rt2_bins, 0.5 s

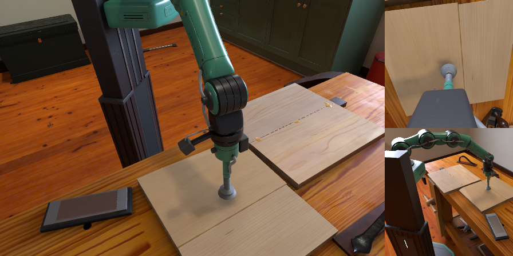R 415 -472 52, 4 -5 -100, 66 -75 6, 40. Camera 460 -851 566, -24 74 -63, 96 26 -6

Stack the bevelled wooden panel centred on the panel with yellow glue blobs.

0 129 127 103 127 128 128 0
